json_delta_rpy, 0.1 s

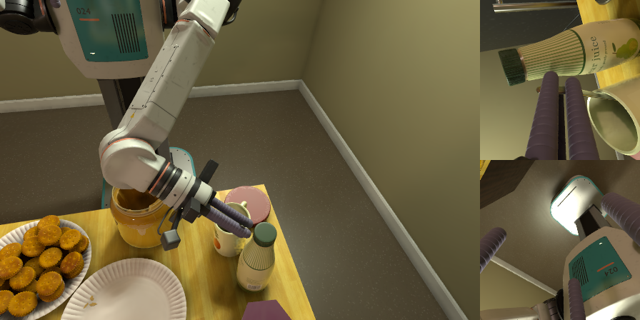R 346 -85 413, 0 0 -100, 0 -100 0, 116. L 814 239 157, 45 76 -47, -8 -49 -87, 11. Camera 1071 124 649, -64 23 -73, 25 97 8

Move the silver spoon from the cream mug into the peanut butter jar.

{"left": {"grip": 0.00}}
